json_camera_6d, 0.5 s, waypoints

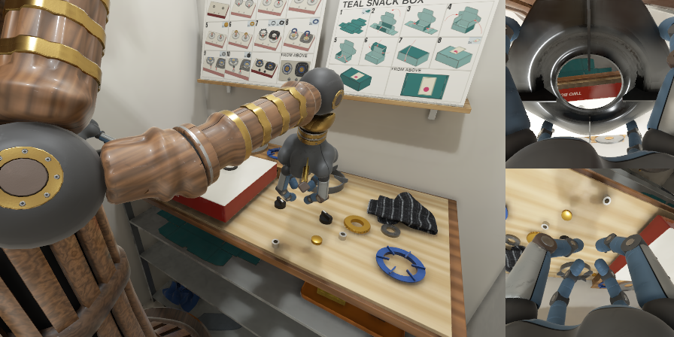R 125 57 658, 2 69 72, -52 -61 60, 35, tips 0 -28 179, 27 0 178, 0 27 179, -27 0 178. L -509 -5 831, 13 81 58, -99 14 2, 195, tips 0 126 167, 127 0 167, 0 -127 167, -127 0 168. Base. Camera 1362, -1 -88 -47
{"right": {"position": [0.125, 0.057, 0.658], "rotation": [-0.854, 0.389, -0.346, -0.520, -0.612, 0.596], "gripper": 0.035, "thumb": [0.000, -0.028, 0.179], "index": [0.027, 0.000, 0.178], "middle": [0.000, 0.027, 0.179], "ring": [-0.027, 0.000, 0.178]}, "left": {"position": [-0.509, -0.005, 0.831], "rotation": [0.067, 0.572, -0.818, -0.990, 0.143, 0.018], "gripper": 0.195, "thumb": [0.000, 0.126, 0.167], "index": [0.127, 0.000, 0.167], "middle": [0.000, -0.127, 0.167], "ring": [-0.127, 0.000, 0.168]}, "base": [0.000, 0.000, 0.000]}

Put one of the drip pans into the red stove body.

{"right": {"position": [0.103, 0.065, 0.720], "rotation": [-0.854, 0.357, -0.378, -0.518, -0.637, 0.570], "gripper": 0.035, "thumb": [0.000, -0.028, 0.179], "index": [0.028, 0.000, 0.179], "middle": [0.000, 0.027, 0.179], "ring": [-0.028, 0.000, 0.178]}, "left": {"position": [-0.509, -0.006, 0.830], "rotation": [0.067, 0.572, -0.818, -0.990, 0.143, 0.019], "gripper": 0.195, "thumb": [0.000, 0.086, 0.178], "index": [0.060, -0.001, 0.180], "middle": [0.000, -0.062, 0.180], "ring": [-0.065, -0.001, 0.181]}, "base": [0.000, 0.000, 0.000]}
